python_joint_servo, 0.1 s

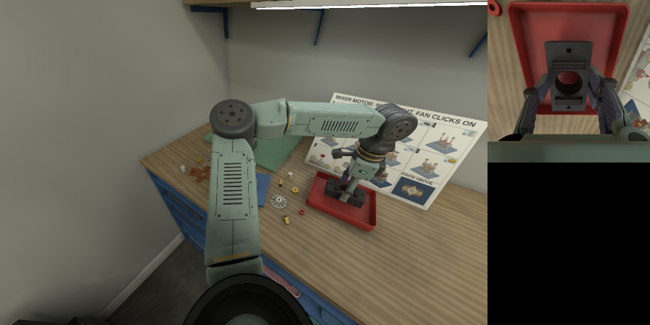R joints -14 111 87 103 69 88 -152, 598 -316 921, 0 0 -100, 89 -46 0, 58. Torso joints 613. Base. Head 3 42. Camera 241 4 1350, 74 4 -67, 5 -100 0
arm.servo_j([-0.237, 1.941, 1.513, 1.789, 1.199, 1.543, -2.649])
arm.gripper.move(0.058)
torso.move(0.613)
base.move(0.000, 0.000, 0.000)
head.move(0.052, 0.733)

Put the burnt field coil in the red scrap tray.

arm.servo_j([-0.243, 1.926, 1.532, 1.807, 1.218, 1.521, -2.655])
arm.gripper.move(0.047)
